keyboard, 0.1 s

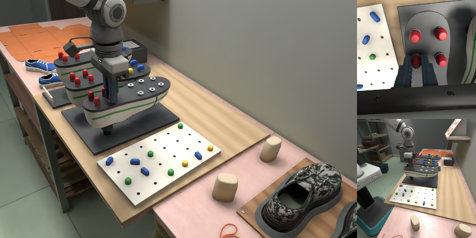R -144 395 627, 0 100 0, -63 0 77, 14. Camera 558, 5 59 81, 100 -9 0

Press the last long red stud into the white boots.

> x14
